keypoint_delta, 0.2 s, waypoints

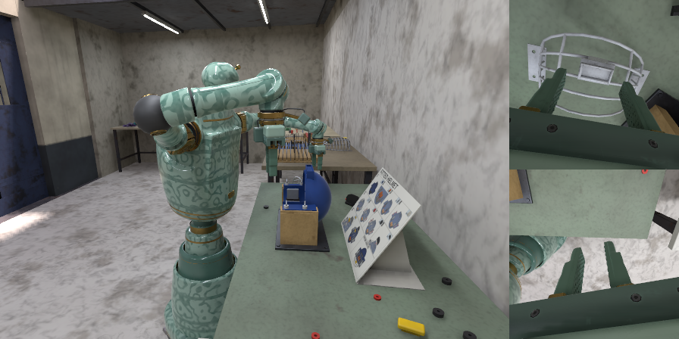R 41 197 737, 0 100 0, 15 0 -99, 27. L 334 392 1529, 0 100 -1, 20 -1 -98, 68. Base. Camera 1327, 0 26 97, 100 2 0

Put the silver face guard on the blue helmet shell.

R500500500500500500500500500 L499512499499500499499501499 B500500500
